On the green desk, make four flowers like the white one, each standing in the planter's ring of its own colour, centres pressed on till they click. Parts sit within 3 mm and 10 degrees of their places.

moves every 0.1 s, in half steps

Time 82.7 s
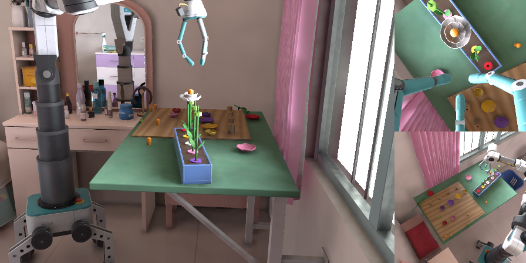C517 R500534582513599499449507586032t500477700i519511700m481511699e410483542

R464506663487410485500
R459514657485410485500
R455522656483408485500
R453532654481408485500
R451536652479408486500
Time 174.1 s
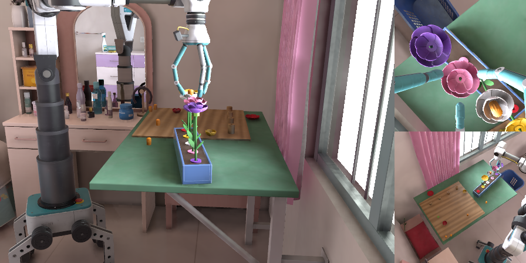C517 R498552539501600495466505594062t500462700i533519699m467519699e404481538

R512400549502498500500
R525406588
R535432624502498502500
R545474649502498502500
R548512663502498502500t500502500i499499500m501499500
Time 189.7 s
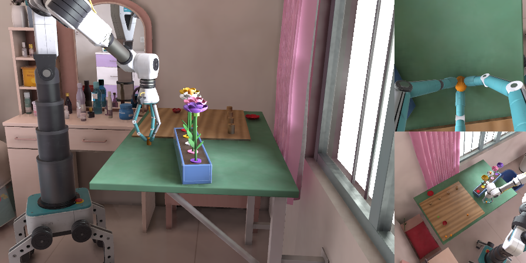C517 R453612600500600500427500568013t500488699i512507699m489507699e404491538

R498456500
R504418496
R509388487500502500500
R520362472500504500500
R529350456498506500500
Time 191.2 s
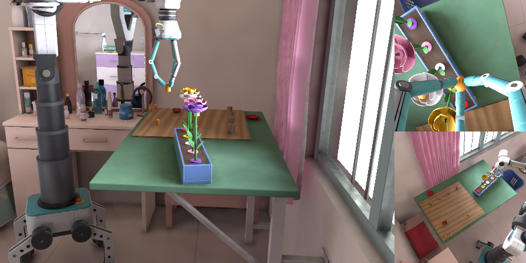C517 R477549557500600501441499580012t500488699i512507699m489507699e388479530

R572438358498518500500
R576450356498518500500
R578470358498518500500
R580490364498518500500
R574518384498514500500
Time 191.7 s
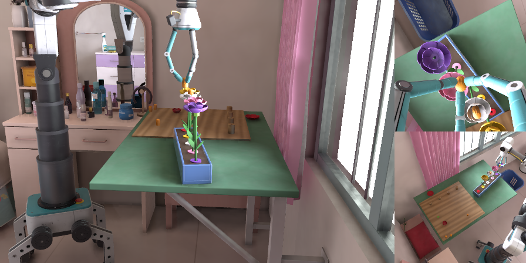C517 R492542530499600502451498587012t500488699i512507699m489507699e399480535

R563538409498512500500
R546548440
R532544466
R517530485
hold
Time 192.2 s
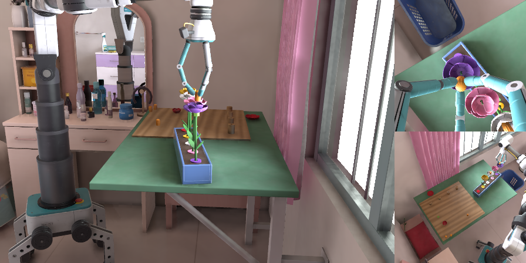C517 R500550519498600501454498589012t500488699i512507699m489507699e410482542

hold
R496500502498500498500
hold
hold
R496496502
hold
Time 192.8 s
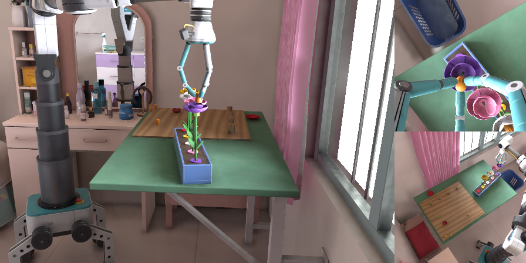C517 R501551519499600500454499589012t500488699i512507699m489507699e410483542

hold
hold
R494494504m513494495
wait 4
R494498500
R490498499
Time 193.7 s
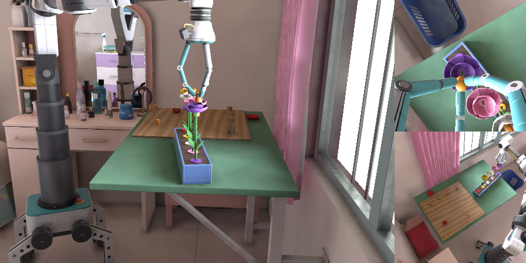C517 R501550519499600500454499589012t500489699i512507699m489507699e410483542

R488500497
R486502497
R486504497
R488506499
R492508499
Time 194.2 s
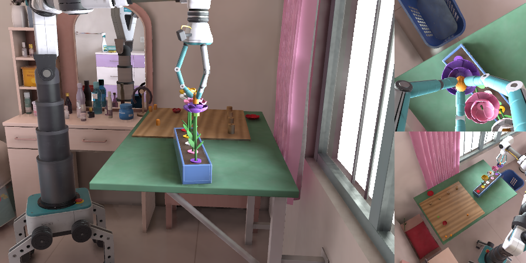C517 R499552518499600500454499589012t500489699i512507699m489507699e408483540

R494510500
R496510502
R496512502
R496510502
R496510502
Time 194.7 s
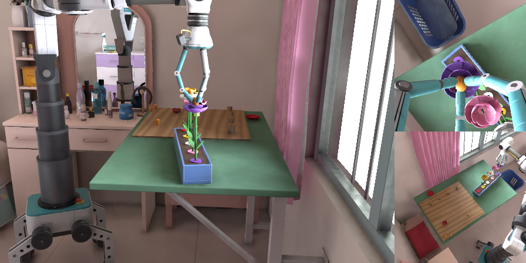C517 R499554518499600500454499589012t500489699i512507699m489507699e408483540

R496510502
R496510502
R494510502
R494506502
R496496502
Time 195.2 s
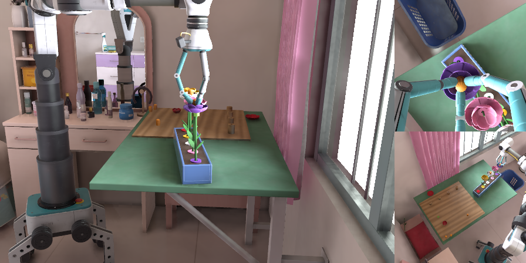C517 R499556518500600500454499589012t500489699i512507699m489507699e408483540

hold
hold
R496496502
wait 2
R498496500500490500500
R500496498500478500500t500506498i489495496m509495497
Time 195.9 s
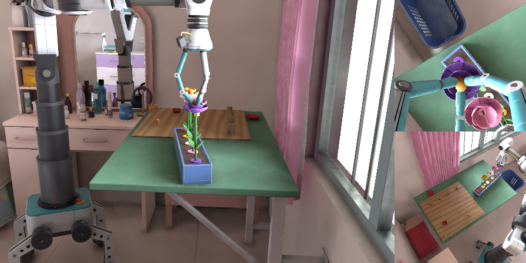C517 R499556518499600500454499589012t500489699i512507699m489507699e408483540

R502496498500470500500t500502499i496498499m503498499
R502496498500470500500t500499500i501500500m499500500
Rt500499500i501500500m499501500
R498496500500488500500i501500500
hold
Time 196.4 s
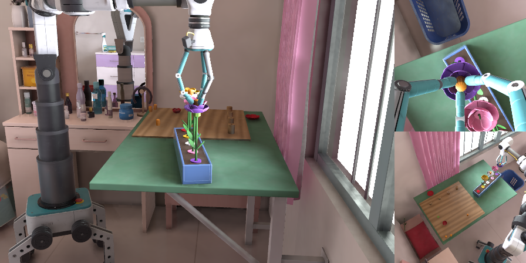C517 R500556518499600500440499580016t500487699i513508699m487508699e409484541

hold
hold
hold
Rt500496500i503502500m498502500
hold
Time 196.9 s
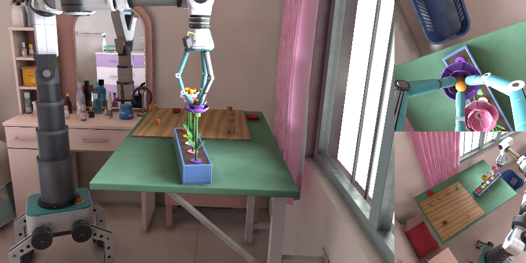C517 R500556517499600500439499579020t500485699i515509699m486509699e410484541

Rt500496500m498501500
Rt500498500m498500500
Rt500498500
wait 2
R496492502
R496488502m499500500
R496482502
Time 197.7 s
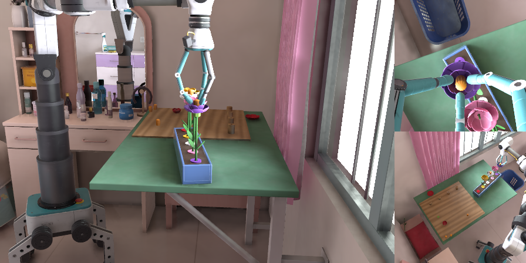C517 R500555517499600500439499580025t500481699i516510699m484509699e410484541

R496482502
hold
hold
hold
hold
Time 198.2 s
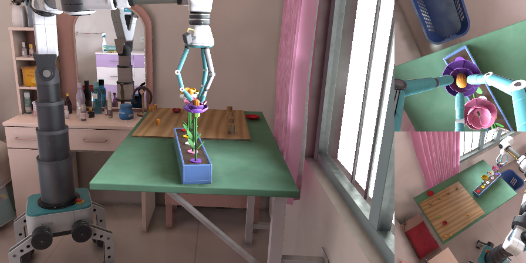C517 R500553517499600500439499580025t500481699i516510699m483509699e410483541

R492504503500500498500
R490510501500500496500t500501500i498499500m502499500
R490512501i497498499m503499499
R492506501t500506498i492495497m509495497
Rt500499500i501500500m500501500
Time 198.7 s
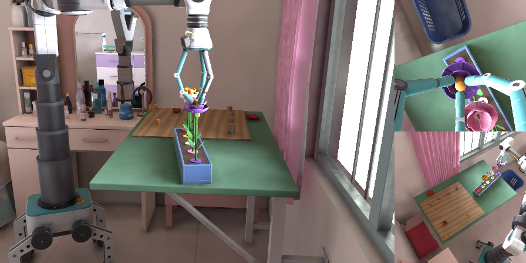C517 R499555517500600500439500579016t500484698i512507698m488507698e408483540

R498498504t500502500i497498500m503498500
Rt500505499i493496498m507496498
Rt500510497i488493496m512493496
hold
R496496504t500507498i491495497m508495497
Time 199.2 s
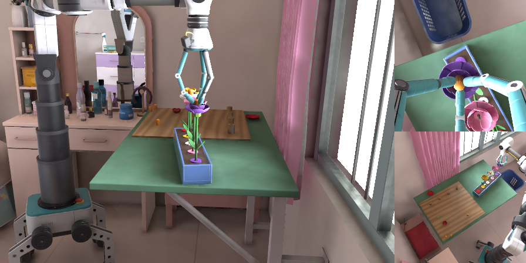C517 R499555517500600500439500580013t500485698i510506698m490506698e408483540

Rt500505499i493496498m507496498
Ri494496498m506496498
Rt500504499i495497498m505497498
Rt500503500i497498499m503498499
Rt500501500i499499500m501499500
Rt500501500i500499500m500499500
R494498504t500499500i501500500m499500500
hold
R494498504
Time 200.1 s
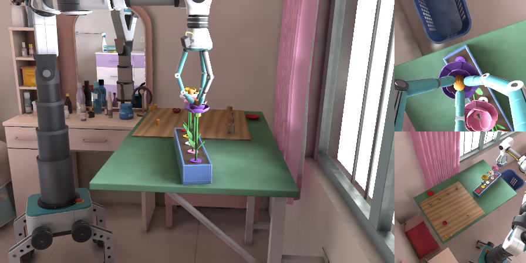C517 R499555518500600500439500580016t500484699i512506698m488507699e408483540

Rt500501500
Rt500501500
Rt500499500i501501500m499501500
Rt500498500i502501500m498501500
Rt500498500
Ri503502500m497502500
Ri503502501m497502501
Rt500499501
R496492502
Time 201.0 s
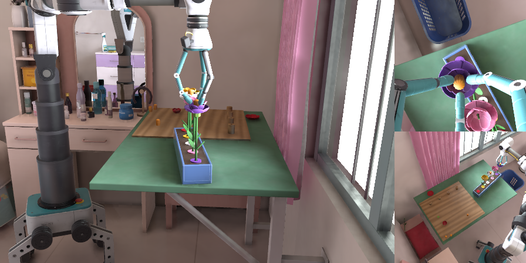C517 R499555518500600500439500580024t500482699i516509699m484509699e408483540

R496490502t500499500
R496484502
R496482502
hold
hold
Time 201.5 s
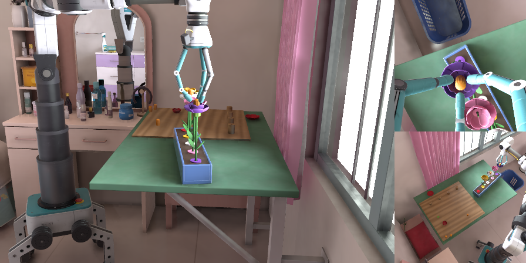C517 R499553518500600500439500580025t500481699i517509699m483510699e408483540

hold
hold
R496502504
R496510504t500502500i498499500m502499500
Ri496498499m504498499
R496506500t500507498i490495497m510495497
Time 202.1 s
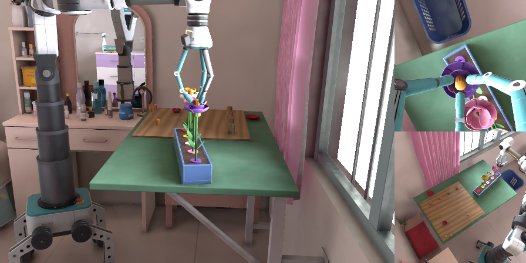C517 R499555518500600500439500580022t500482699i515508699m485509699e408483540

Rt500501500i499500500m501499500
R496498498t500504499i495497499m504497499
Rt500498501i504502501m496502501
hold
Rt500498501i504502501m497502501
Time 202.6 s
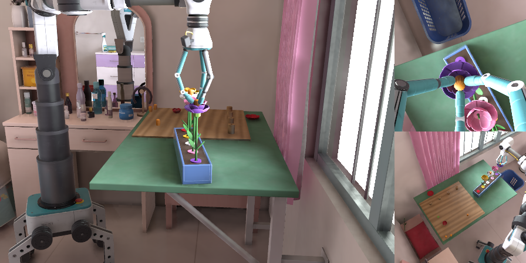C517 R499555518500600500439500579019t500483699i514508699m486508699e408483540

Ri501501501
hold
Rt500501500
hold
hold
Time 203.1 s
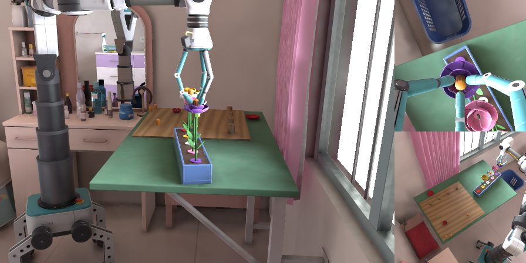C517 R499555517500600500439500579021t500483700i515509700m485509700e408483540

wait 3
R498496504
R498496506
hold
Rt500497500i502501500m498501500
hold
